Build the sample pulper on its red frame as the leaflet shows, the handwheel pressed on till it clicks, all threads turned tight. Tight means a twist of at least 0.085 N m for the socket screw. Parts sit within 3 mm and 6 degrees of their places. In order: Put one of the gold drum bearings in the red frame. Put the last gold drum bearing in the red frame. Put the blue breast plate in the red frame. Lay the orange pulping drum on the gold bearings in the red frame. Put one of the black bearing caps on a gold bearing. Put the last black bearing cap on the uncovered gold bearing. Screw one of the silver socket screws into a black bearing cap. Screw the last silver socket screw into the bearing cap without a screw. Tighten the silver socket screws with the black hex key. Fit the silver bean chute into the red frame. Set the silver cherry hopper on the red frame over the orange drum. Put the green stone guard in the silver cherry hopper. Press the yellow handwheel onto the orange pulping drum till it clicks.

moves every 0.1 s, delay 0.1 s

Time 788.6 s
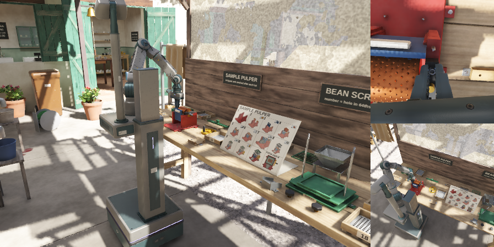C518 R487631746500600500436499577009e423512751

R500501500500509500510
R500501500500501500505
R500499499
R500490499
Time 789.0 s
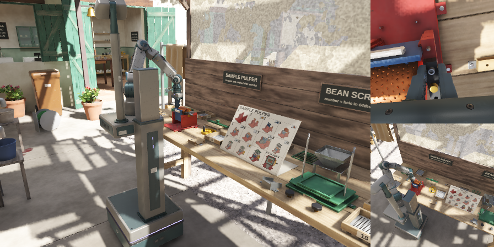C518 R487631746500600500447500585014e421514753

R500481499500497500500
R500484500500484500500
R500493500500469500500
R500499500500453500500
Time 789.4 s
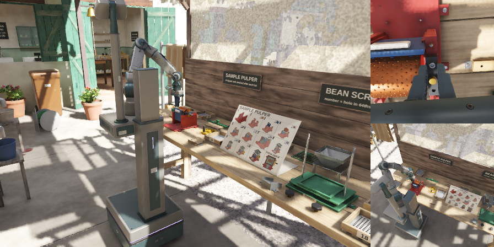C518 R487625746500600500435500576014e419511750

R500500499500443500500
R500500499500438500500
R500500500500438500500
R500500501500438500500
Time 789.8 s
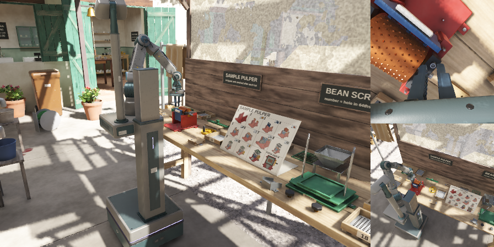C518 R487625746500600500400500506014e424505742

R500500500500437500500
R500499500500437500500
R500499500500438500500
R500500500500438500500
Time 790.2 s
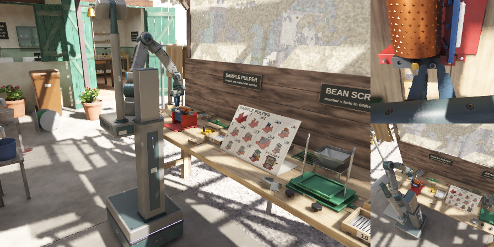C518 R487625746500600500433500426014e430500733

R500500500500438500500
R500500500500438500500
R500500500500437500500
R500500500500437500500
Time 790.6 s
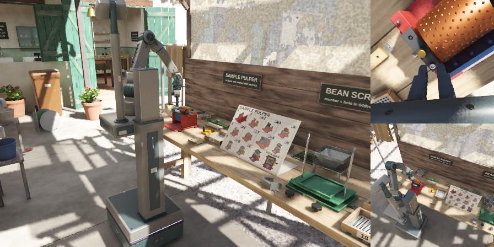C518 R487625746500600500527500404014e437498725

R500500500500438500500
R500499500500438500500
R500499500500438500500
R500500500500438500500
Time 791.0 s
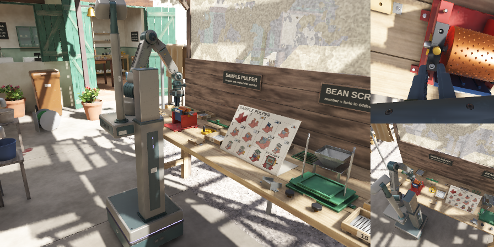C518 R487625746500600500587500451014e440497721

R500500500500437500500
R500500500500437500500
R500500500500438500500
R500500500500438500500
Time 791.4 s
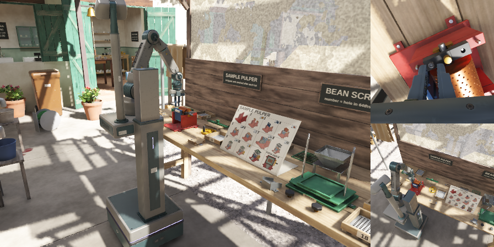C518 R487625746500600500593500538014e444496716

R500500500500437500500
R500500500500437499500
R500500500500438500500
R500500500500438500500
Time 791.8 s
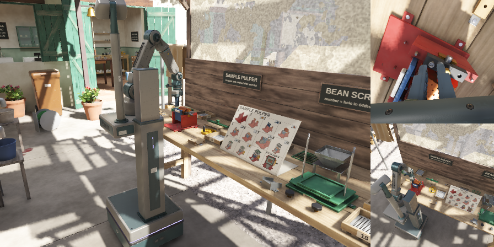C518 R487625746500600500528500596014e447496712

R500500500500439500500
R500500500501447500500
R499501500500458500500e513502485
R500507499500476500500
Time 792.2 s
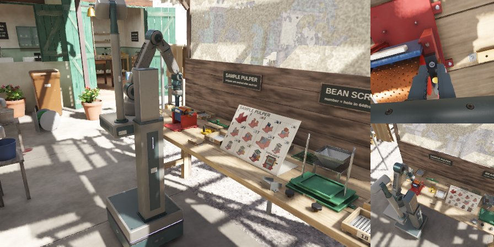C518 R487625746500600500450500587014e451496707

R500513499500491500500e518507495
R500514501
R500510500
R500505500
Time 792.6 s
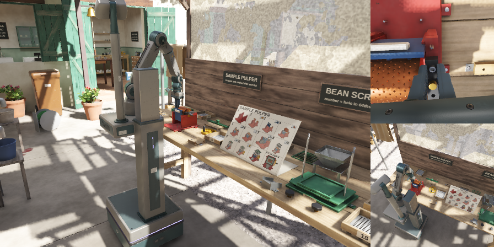C518 R487630746500600500438500579014e457499705

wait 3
R499500500500500500487
hold
R500500500
hold
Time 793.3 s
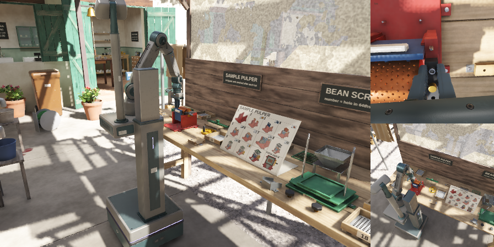C518 R487631746500600500438500579014e458499705

hold
hold
hold
hold
R500500500500508500500
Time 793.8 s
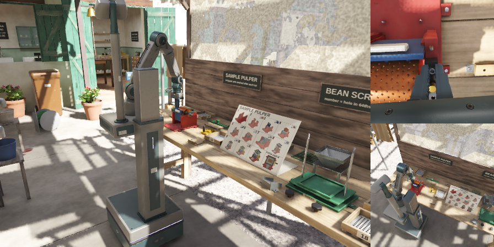C518 R487631746500600500438500579009e458499705

R500500500500523500500
R500500500500540500500
R500500500500553500500
R500500500500560500500
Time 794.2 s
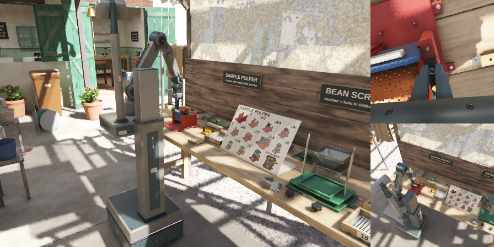C518 R487631746500600500465500594009e456499707

R500500500500562500500
R500500501500562500500
R500500501500562500500
R500500501500562500500
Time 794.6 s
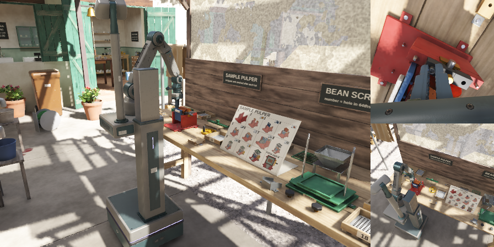C518 R487631745500600500549500587009e452498713

R500500501500562500500
R500500502500562500500
R501500502500563500500
R501500502500563500500
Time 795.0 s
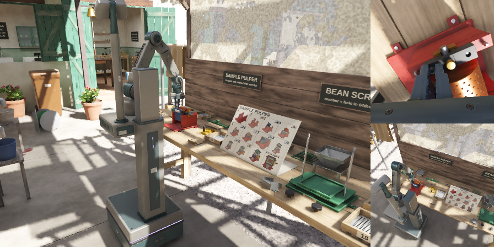C518 R487631745500600499599500516009e447498718

R501500502500562500500
R502500502500562499500
R502500502500563499500
R502500502500563499500
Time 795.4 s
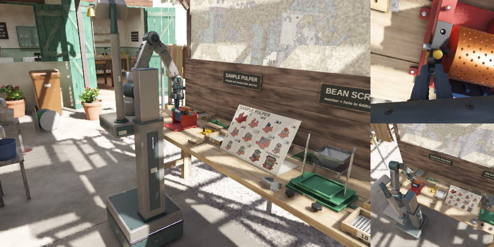C518 R486631745499600499574500433009e443499724

R502500501500562499500
R502501501500562499500
R502501501500562499500
R502501501500563499500
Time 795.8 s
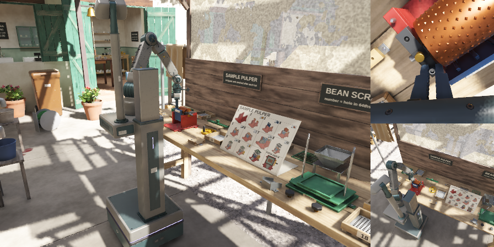C518 R486631746499600499494499400009e438501731

R502501500500563499500
R502501500500562499500
R502501500500562500500
R502501499500563500500
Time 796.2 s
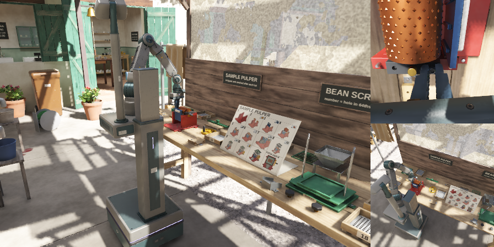C518 R487631746499600500418499442009e432504738

R501501499499563500500
R501501499499563500500
R501501499499562500500
R500501499499557500500
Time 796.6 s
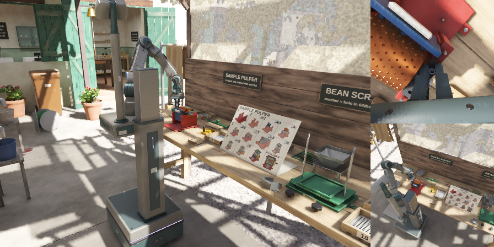C518 R487631746499600500404499528009e426509747

R500501499499548500500
R500501499499534500500
hold
R500501500500504500510
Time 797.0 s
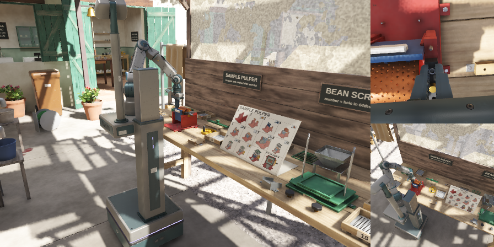C518 R487631746499600500444499583009e421515754

R500501500500500500505
hold
hold
R500495499
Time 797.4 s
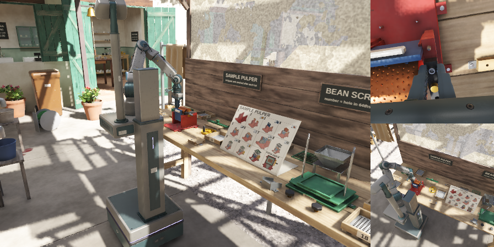C518 R487631746500600500447499585014e421515754

R500484499
R500481500500491500500
R499489500500477500500
R500497500500461500500
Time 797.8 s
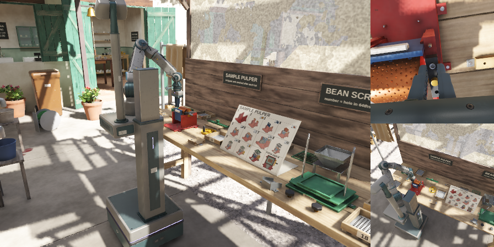C518 R487626746500600500444500583014e419512752

R500500500500447500500
R500500500500440500500
R500499500500438500500
R500499500500438500500
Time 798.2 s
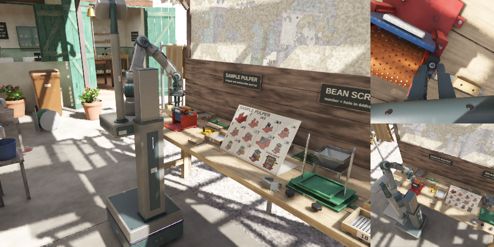C518 R487625746499600500404499528014e423506744

R500500500500437500500
R500500500501437500500
R500500500501438500500
R500499500500438500500
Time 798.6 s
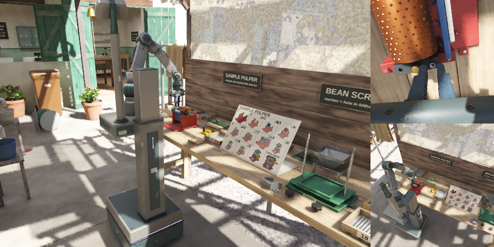C518 R487625746500600500418499442014e429501735

R500500500500438500500
R500500500500438500500
R500500499500437500500
R500499500500437500500
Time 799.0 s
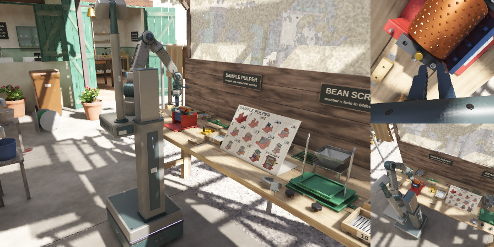C518 R487625746500600500494500400014e435498728

R500500500500438500500
R500500500500438500500
R500500500500438500500
R500499500500438500500
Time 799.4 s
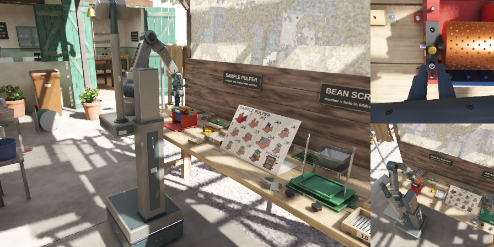C518 R487625746500600500574500433014e439497722

R500500500500437500500
R500500500500437500500
R500500500500438500500
R500500500500438500500
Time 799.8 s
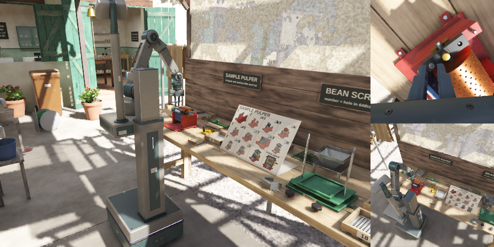C518 R487625746500600500599500516014e443496717

R500500500500437500500
R500500500500437500500
R500500500501438500500
R500500500501438500500
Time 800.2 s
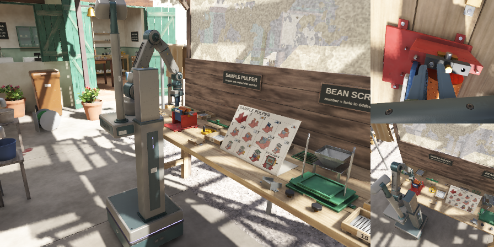C518 R487625746500600499549501587014e446496712

R500500500500438500500
R500500500500442500500
R500500500500451500500e510501487
R500504499500467500500e514503487
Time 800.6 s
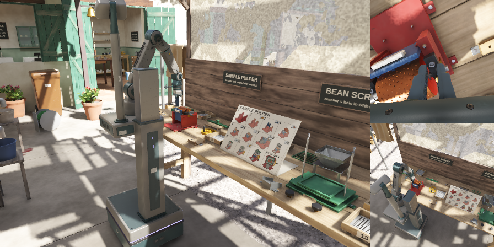C518 R487625746500600500465500594014e450496708

R500511500500485500500e517506493
R500514500500496500500e516507498
R500512501e512506500
R499507500e507504500
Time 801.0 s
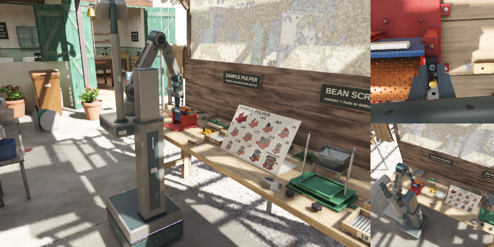C518 R487629746500600500438500579014e456499705

R499503500
hold
hold
hold
R500500500500500500487
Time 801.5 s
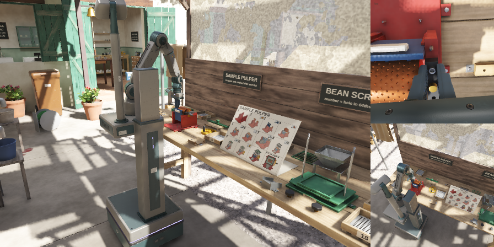C518 R487631746500600500438500579014e458500705

hold
hold
hold
R500500500500502500500
R500500500500512500500
